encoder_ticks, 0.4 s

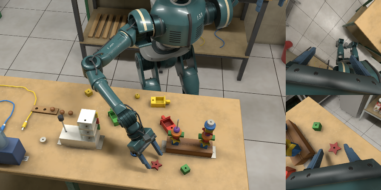R joints 82 62 -88 77 -79 47 -22, 619 -372 35, 55 32 -77, 50 -86 0, 66. L joints 13 139 22 101 -32 107 -155, 273 315 376, 0 0 -100, 0 -100 0, 110. Torso joints 327. Base. Camera 1172 -633 1114, -62 24 -75, 36 93 0
2985,2758,1052,2922,1154,2586,1802,66,2197,3630,2302,3202,1685,3269,290,110,327,0,0,2048

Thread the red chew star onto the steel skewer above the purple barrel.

2969,2742,1055,2896,1165,2576,1777,66,2197,3630,2302,3202,1685,3269,290,110,327,0,0,2048
